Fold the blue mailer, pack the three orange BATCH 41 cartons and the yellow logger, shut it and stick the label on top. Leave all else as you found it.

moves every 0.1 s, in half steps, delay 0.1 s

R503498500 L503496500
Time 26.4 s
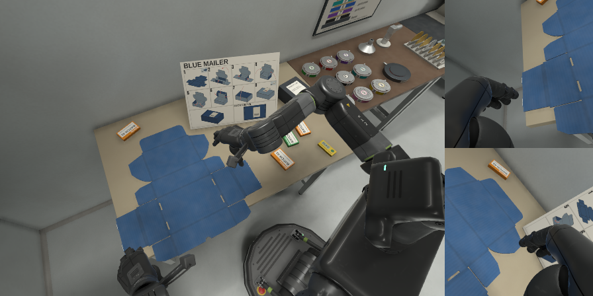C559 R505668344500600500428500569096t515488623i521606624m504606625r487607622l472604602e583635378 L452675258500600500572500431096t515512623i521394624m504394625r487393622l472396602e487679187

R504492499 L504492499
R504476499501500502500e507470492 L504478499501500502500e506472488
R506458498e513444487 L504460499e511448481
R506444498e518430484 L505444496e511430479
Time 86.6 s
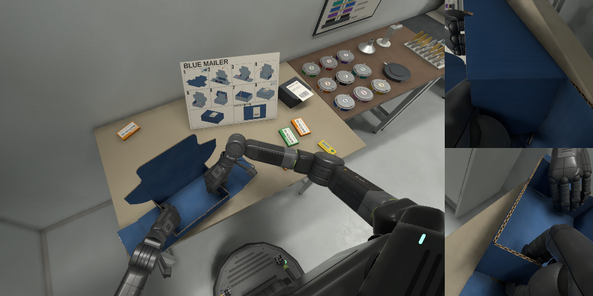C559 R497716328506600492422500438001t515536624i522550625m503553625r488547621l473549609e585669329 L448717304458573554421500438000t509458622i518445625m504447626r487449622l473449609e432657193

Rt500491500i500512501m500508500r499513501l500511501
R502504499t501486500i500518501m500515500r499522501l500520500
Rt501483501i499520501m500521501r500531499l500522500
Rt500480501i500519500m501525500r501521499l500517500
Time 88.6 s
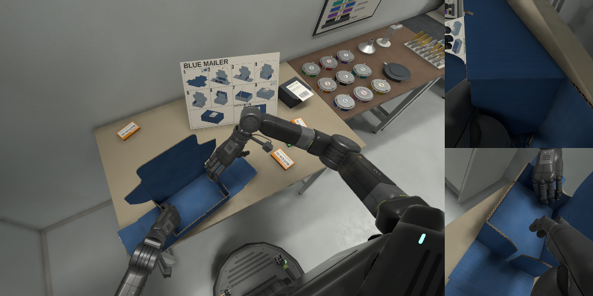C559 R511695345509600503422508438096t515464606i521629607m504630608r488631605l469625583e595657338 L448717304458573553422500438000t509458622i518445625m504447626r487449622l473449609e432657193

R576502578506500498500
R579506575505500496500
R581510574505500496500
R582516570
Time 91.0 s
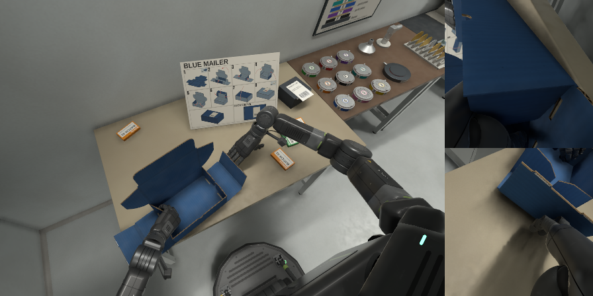C559 R528714363509599507421511440096t515464606i521629607m503634607r488631604l469625583e604662336 L447717303457572554422500437000t510458622i518444625m504448625r488452621l473451608e432658192

R479478486495500504500m501501499
Rm501501499
hold
hold
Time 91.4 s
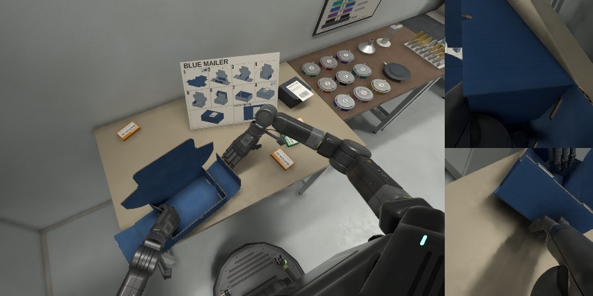C559 R524710361505600504421507440096t515464606i521629607m504631608r488631604l469625583e603662336 L447717303457572554422500437000t510458622i518444625m504448625r488452621l473451608e432658192

R479492486498496501500t500503502i500497502m500498502r500497503l501497503
R459484474496494505500t500508507i500492507m500492507r500491507l502493508
R451476467495496506500t500511509i500488509m500489509r500488510l502491510e477496503
R453476466494498505500t500510508i500489509m500490509r499489509l502492508
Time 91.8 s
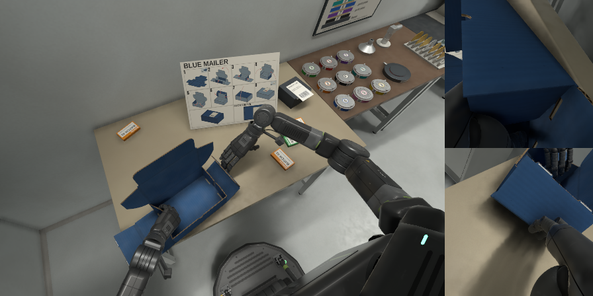C559 R522709359504600503421505439096t515465607i521628609m504627610r488629606l470623585e602662336 L447717303457572554422500437000t510458622i518444625m504448625r488452621l473451608e432657192

R455476464494498505500t500507505i500490507m500491507r499489508l501490508
R457474468494498505500t500505503i500489507m500490507r500487507l500489509
R463470473496500508500t500504502i500488506m500489504r500487505l500490507
R466468473498500514500t500504502i500488504m500490502r500488502l500490506
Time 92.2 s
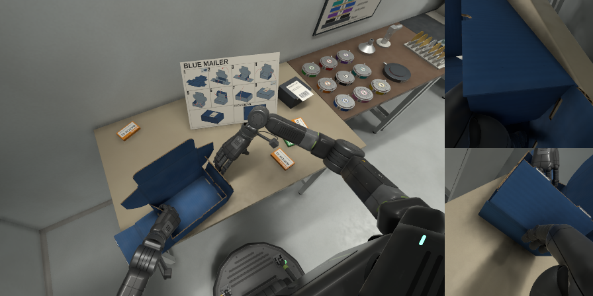C559 R512702351497600498422497437096t515478618i521611621m504609623r487611619l472609598e598662336 L447717303457572554422501437000t510458622i518444625m504448625r488452621l473451608e432658192

R472472477498502520500t500507504i500489502m500489500r500489500l501492505
R474476477498502524500t500508504i500491500m500488500r500488500l500495503
R476482478501502527500t500509504i500490500m500488500r500488500
R476486478499502528500t500512502i500488500m500488500r500487500l500497502
